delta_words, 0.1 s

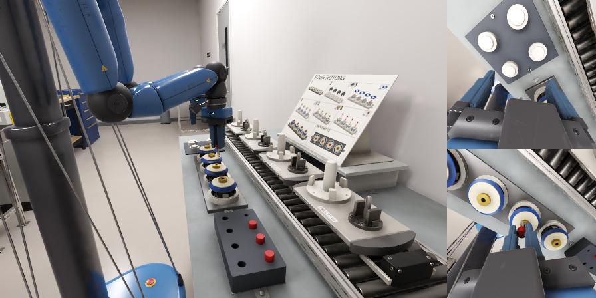R -25 231 760, 0 100 -1, 84 -1 -55, 16. L -110 232 1115, 0 100 0, 84 0 -55, 94. Base. Camera 322, -1 31 95, 100 3 0

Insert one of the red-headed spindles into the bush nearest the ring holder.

R left 12 away 50 tipaway 0 close 16 L right 0 B500500500
